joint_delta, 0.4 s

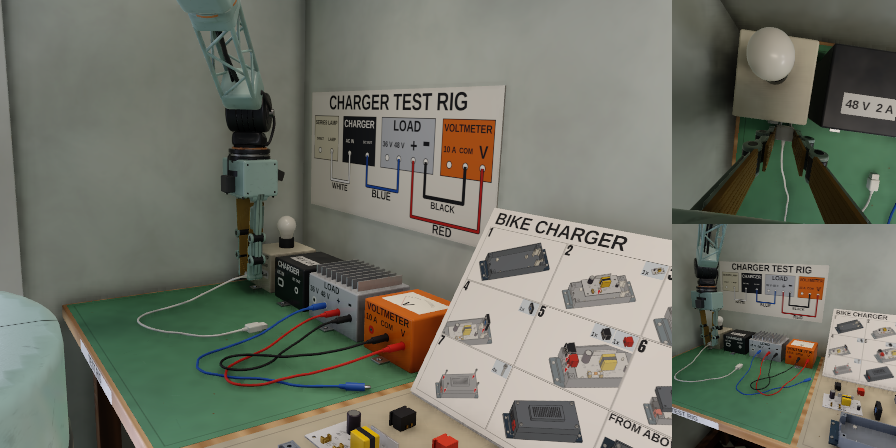R joints 39 70 57 0 54 51, 833 -642 61, -1 0 -100, -100 0 1, 33. Torso joints 230. Camera -359 -100 398, 83 -53 -18, -54 -84 2

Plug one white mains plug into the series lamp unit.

R508511472499514492490
